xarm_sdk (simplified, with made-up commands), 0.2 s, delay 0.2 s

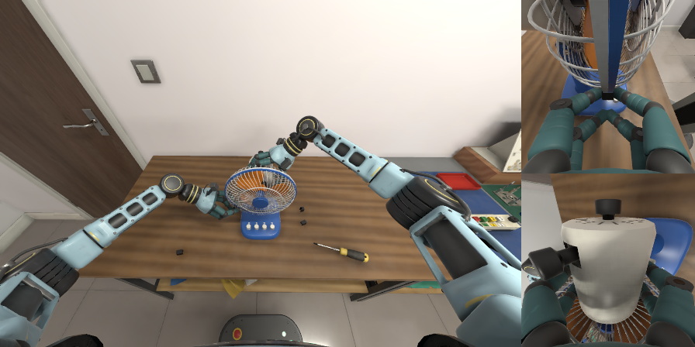R 539 -3 232, -14 65 -75, 0 -76 -65, 81, tips 19 -48 131, 19 49 131, -19 49 132, -19 -48 131. L 467 100 131, -1 -80 -60, -100 1 0, 7, tips 19 11 130, 19 -12 130, -19 -6 130, -19 3 131. Base. Head 0 47. Camera 133 1 680, 68 0 -73, 0 -100 0
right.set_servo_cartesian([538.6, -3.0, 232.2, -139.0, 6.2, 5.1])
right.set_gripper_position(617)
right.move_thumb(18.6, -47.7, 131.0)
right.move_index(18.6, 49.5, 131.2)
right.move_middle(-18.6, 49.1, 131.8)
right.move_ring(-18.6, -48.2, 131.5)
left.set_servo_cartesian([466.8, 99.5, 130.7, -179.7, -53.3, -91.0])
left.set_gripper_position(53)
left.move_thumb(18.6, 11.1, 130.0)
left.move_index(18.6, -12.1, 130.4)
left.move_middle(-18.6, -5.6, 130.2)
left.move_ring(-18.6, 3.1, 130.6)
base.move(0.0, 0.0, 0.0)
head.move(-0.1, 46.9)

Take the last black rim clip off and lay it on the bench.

right.set_servo_cartesian([538.9, -3.4, 229.8, -138.8, 6.1, 5.0])
right.set_gripper_position(505)
right.move_thumb(18.6, -4.0, 121.1)
right.move_index(18.6, -16.4, 107.2)
right.move_middle(-18.6, -14.8, 109.8)
right.move_ring(-18.6, 15.8, 108.5)
left.set_servo_cartesian([468.0, 108.4, 122.5, -179.7, -53.0, -90.5])
left.set_gripper_position(0)
left.move_thumb(18.6, -23.7, 103.9)
left.move_index(18.6, 34.9, 84.4)
left.move_middle(-18.6, 38.4, 82.9)
left.move_ring(-18.6, -42.1, 80.1)
base.move(-0.2, -0.2, 0.0)
